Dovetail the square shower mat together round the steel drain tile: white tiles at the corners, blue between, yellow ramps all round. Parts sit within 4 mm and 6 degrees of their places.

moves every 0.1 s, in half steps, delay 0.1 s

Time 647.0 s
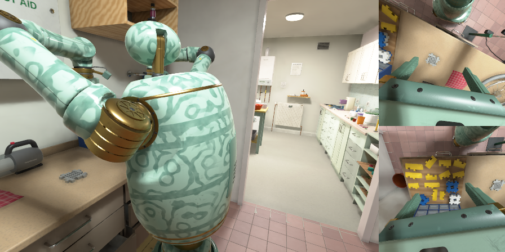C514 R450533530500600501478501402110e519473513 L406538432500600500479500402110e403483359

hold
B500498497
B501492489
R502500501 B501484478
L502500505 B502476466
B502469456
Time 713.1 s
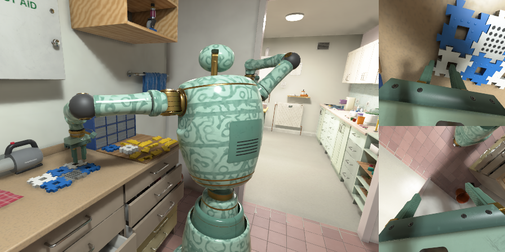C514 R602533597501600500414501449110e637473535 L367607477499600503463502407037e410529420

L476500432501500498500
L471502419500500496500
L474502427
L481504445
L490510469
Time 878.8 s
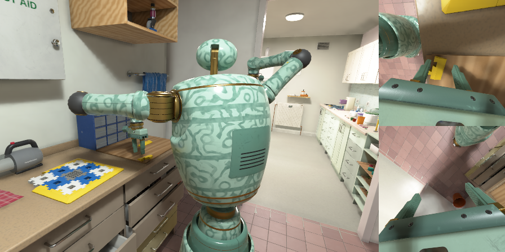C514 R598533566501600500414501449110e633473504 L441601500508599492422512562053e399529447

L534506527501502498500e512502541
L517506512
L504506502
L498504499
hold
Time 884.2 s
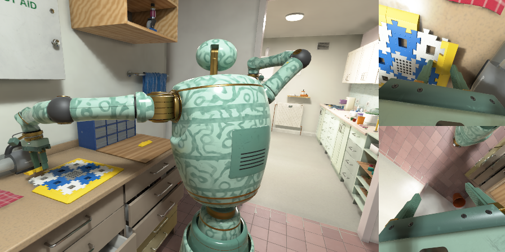C514 R598533566501600500414501449110e633474504 L343603445512599496407513534044e398532413

L496510500
hold
L500502500
hold
hold
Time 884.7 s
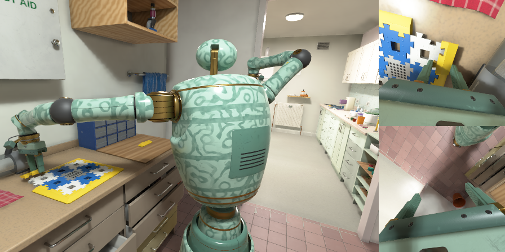C514 R598533566501600500414501449110e633474504 L341606444512599495407513534044e397533415

hold
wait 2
L503506508502498501500
L502512514
L501512512
L501506503
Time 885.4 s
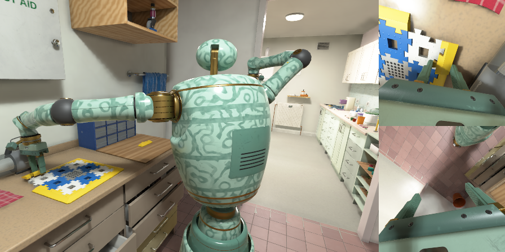C514 R598533566501600500414501449110e633474504 L341608447511599496407512534044e397534416

L501502498
L501502498
L500504500
L500504500
L500504500
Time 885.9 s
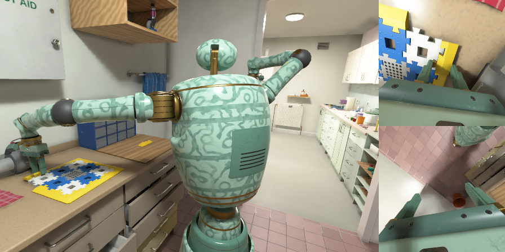C514 R598533566501600500414501449110e633473504 L342609446511599496407512534044e397534416

hold
hold
hold
L501502498499500502500
L502500496501498503500
hold
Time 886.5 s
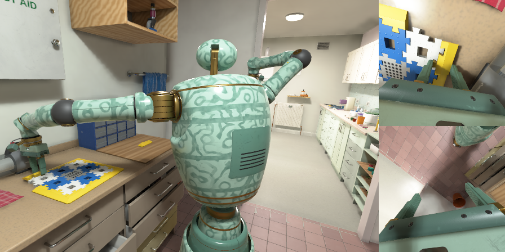C514 R598533566501600500414501449110e633474504 L342609446510599497406511533044e397534415

L502502501500500500500
L501500503
L499500502
L498500499
hold
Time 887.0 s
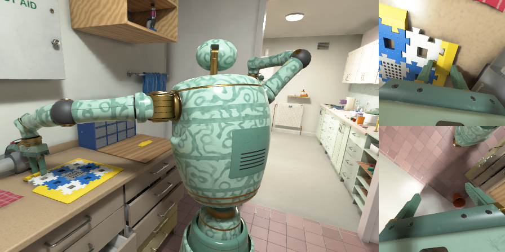C514 R598533566501600500414501449110e633474504 L341609446511599497406511533044e397534415

L501500498
L501502498
hold
L500500500
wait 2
L500500500
L500502500500500500510
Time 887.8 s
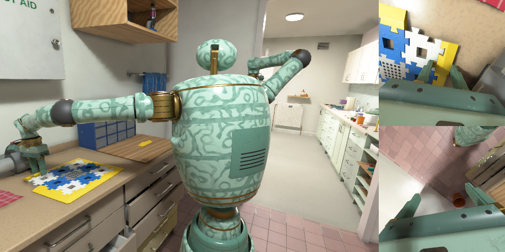C514 R598533566501600500414501449110e633473504 L342609446510599497406511533044e397534415

L500502500500500500509
hold
L501500498
L501498498
L501492498
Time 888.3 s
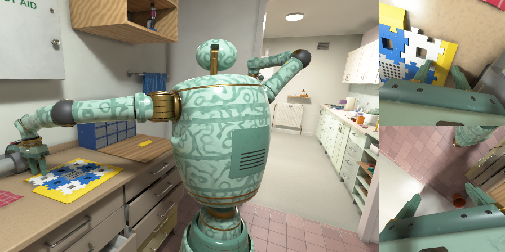C514 R598533566501600500414501449110e633474504 L342610446511599497406511533053e397534415

L500486500
L500488500
L502492501
hold
hold
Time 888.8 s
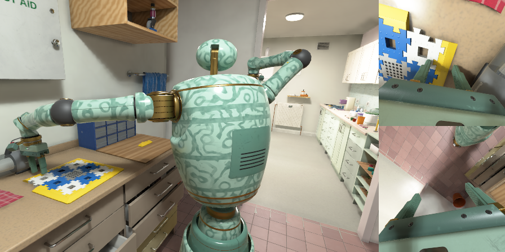C514 R598533566501600500414501449110e633474504 L342608446510599497406511533053e397534415

L500498500
hold
L502496501
L507484508
L516470518
L536468541501500503500
L552474564
